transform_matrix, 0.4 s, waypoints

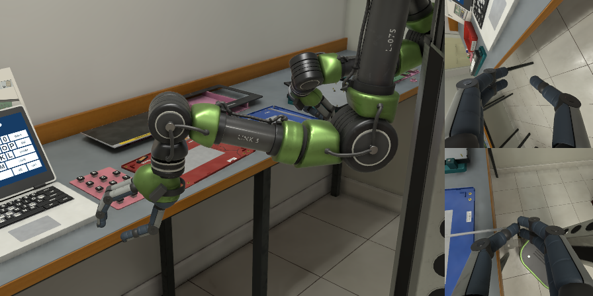R 135 -319 83, -51 -44 -74, -73 67 11, 0, tips 0 -7 144, 12 6 146, -12 6 146. L 541 328 89, 69 14 -71, -69 -14 -71, 36, tips 0 27 145, 12 -26 146, -12 -26 146. Base. Camera 234 1147 605, 12 -91 -39, -99 -13 -1
right matrix: -0.448 -0.731 -0.515 0.135 -0.597 0.673 -0.436 -0.319 0.665 0.112 -0.738 0.083; gripper: 0.000; thumb: 0.000 -0.007 0.144; index: 0.012 0.006 0.146; middle: -0.012 0.006 0.146
left matrix: 0.198 -0.694 0.692 0.541 -0.980 -0.143 0.137 0.328 0.003 -0.705 -0.709 0.089; gripper: 0.036; thumb: 0.000 0.027 0.145; index: 0.012 -0.026 0.146; middle: -0.012 -0.026 0.146
base: 0.000 0.000 0.000

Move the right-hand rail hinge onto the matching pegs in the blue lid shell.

right matrix: -0.449 -0.731 -0.514 0.136 -0.599 0.673 -0.434 -0.321 0.663 0.113 -0.740 0.083; thumb: 0.000 0.010 0.134; index: 0.012 -0.009 0.138; middle: -0.012 -0.008 0.139
left matrix: 0.199 -0.694 0.692 0.541 -0.980 -0.141 0.140 0.326 0.001 -0.706 -0.708 0.089
base: -0.011 -0.092 -0.001
